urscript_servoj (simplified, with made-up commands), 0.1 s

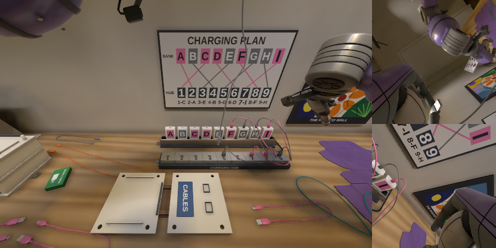R joints 154 62 -110 113 52 -99 48, 532 -391 251, -8 -60 -80, 96 -27 11, 14, tips 15 26 124, 15 67 125, 6 43 74, -10 40 66. L joints 145 32 -73 93 124 -29 -98, 537 -97 530, 79 -62 -5, 62 79 0, 4, tips 17 -33 107, 18 -59 108, 6 -45 63, -10 -43 57. Torso joints 341. Base. Head 0 33. Camera 200 0 442, 84 0 -54, 0 -100 0
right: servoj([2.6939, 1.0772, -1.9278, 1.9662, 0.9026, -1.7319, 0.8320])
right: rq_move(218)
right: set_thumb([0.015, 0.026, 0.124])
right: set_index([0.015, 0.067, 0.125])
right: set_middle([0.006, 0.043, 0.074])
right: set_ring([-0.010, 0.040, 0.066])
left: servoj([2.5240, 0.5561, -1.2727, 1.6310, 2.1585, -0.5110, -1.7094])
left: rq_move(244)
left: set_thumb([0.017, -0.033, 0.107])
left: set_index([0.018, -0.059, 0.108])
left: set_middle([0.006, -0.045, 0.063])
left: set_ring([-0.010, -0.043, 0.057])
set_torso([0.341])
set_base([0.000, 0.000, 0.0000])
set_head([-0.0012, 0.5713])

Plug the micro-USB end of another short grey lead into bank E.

right: rq_move(217)
right: set_thumb([0.014, 0.026, 0.124])
right: set_index([0.015, 0.068, 0.125])
right: set_middle([0.006, 0.044, 0.074])
left: rq_move(255)
left: set_thumb([0.018, -0.038, 0.104])
left: set_index([0.019, -0.055, 0.106])
